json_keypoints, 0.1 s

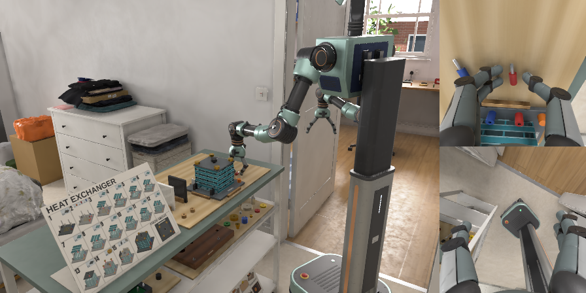R 385 -209 127, -1 0 -100, -64 -77 0, 126, tips 0 -80 143, 12 78 144, -12 79 144. L 385 405 28, 1 1 -100, -92 -40 -2, 32, tips 0 25 146, 12 -24 147, -12 -24 147. Base. Camera -981 1359 759, 80 -50 -33, -54 -84 -3
{"right": {"points": [385.3, -209.4, 247.3, 431.6, -153.3, 127.1, 337.7, -265.3, 127.5], "thumb": [0.0, -79.9, 142.7], "index": [11.5, 78.5, 143.9], "middle": [-11.5, 78.8, 143.9]}, "left": {"points": [383.6, 404.0, 147.5, 361.4, 395.2, 27.1, 409.3, 415.8, 28.0], "thumb": [0.0, 25.0, 145.6], "index": [11.5, -24.5, 147.1], "middle": [-11.5, -24.0, 146.9]}, "base": [0.0, 0.0, 0.000]}

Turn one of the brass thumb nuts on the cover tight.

{"right": {"points": [385.2, -209.5, 247.3, 431.5, -153.5, 127.1, 337.6, -265.4, 127.5], "thumb": [0.0, -79.0, 143.0], "index": [11.5, 78.8, 143.7], "middle": [-11.5, 79.1, 143.7]}, "left": {"points": [383.3, 404.0, 160.3, 361.2, 395.3, 39.9, 408.9, 415.8, 40.8], "thumb": [0.0, 25.3, 145.8], "index": [11.5, -24.6, 147.0], "middle": [-11.5, -24.2, 146.9]}}
